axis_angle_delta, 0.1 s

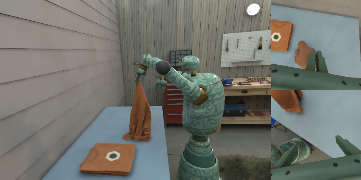R 383 -270 299, 31 39 -87, 77 -63 0, 110. L 539 64 482, 51 0 -86, 0 -100 0, 5. Base. Camera 225 1233 723, 26 -93 -25, -97 -25 -7

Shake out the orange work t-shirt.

right position: -0.1 -0.1 0.1; rotation: -0.12 -0.41 -0.90 0.1
left position: 0.1 0.0 2.2; gripper: 0.7
